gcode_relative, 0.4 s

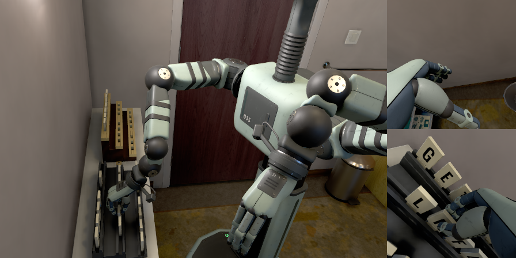R 560 -87 79, 0 -1 -100, 94 -35 0, 7, tips 13 29 104, 20 49 106, 5 48 106, -8 34 55. L 461 343 433, 0 0 -100, -96 -29 0, 81, tips 13 10 103, 18 -89 104, 3 -89 105, -11 -90 102. Base. Camera 767 573 862, -48 -68 -55, -85 52 10

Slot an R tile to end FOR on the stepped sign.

T1 G91 G1 X-0.2 Y0.0 Z12.9 A0.0 B0.0 C0.0 S0.0
T1 M100 (thumb) 0.2 6.0 -2.3
T1 M100 (index) -1.0 -2.3 -0.8
T1 M100 (middle) 0.1 -2.1 -1.6
T1 M100 (ring) 0.0 0.0 -1.0
